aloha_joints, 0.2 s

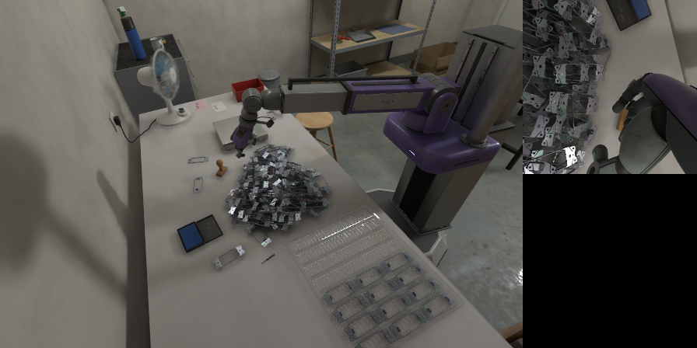R joints 5 97 205 -3 -79 -40, 761 -90 158, -25 -42 -88, 81 41 -42, 27, tips 17 17 109, 16 81 111, 7 37 87, -9 32 78, -18 32 70. Torso joints 554. Base. Camera 860 778 819, -12 -73 -68, -97 23 -9
[0.095, 1.689, 0.205, -0.058, -1.388, -0.700, 0.29, 0.017, 0.017, 0.109, 0.016, 0.081, 0.111, 0.007, 0.037, 0.087, -0.009, 0.032, 0.078, -0.018, 0.032, 0.070, 0.554, 0.000, 0.000, 0.000]

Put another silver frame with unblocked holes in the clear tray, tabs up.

[0.095, 1.689, 0.205, -0.058, -1.387, -0.700, 0.62, 0.015, -0.007, 0.122, 0.016, 0.100, 0.119, 0.007, 0.037, 0.087, -0.009, 0.031, 0.077, -0.018, 0.033, 0.070, 0.554, 0.000, 0.000, 0.000]
